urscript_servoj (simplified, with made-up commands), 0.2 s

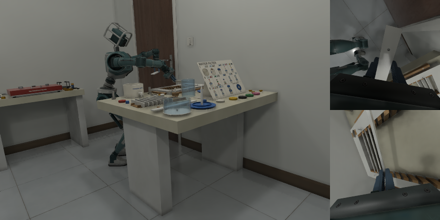R joints 88 44 -96 103 -116 46 -57, 572 -106 836, 56 37 -74, -59 -45 -67, 5. L joints 103 52 -89 115 102 -96 -34, 400 200 912, 1 0 -100, 99 -14 0, 35. Torso joints 262. Base. Camera 447 -2347 1055, 1 97 -22, 100 -2 -6
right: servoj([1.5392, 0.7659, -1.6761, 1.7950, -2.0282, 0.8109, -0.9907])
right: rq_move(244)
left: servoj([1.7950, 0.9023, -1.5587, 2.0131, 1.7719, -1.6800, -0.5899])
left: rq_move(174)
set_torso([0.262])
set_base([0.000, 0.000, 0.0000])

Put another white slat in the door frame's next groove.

right: servoj([1.4922, 0.6653, -1.6942, 1.7074, -2.1448, 0.7373, -0.9168])
right: rq_move(255)
left: servoj([1.7966, 0.9025, -1.5569, 2.0122, 1.7753, -1.6809, -0.5904])
left: rq_move(255)
set_torso([0.261])
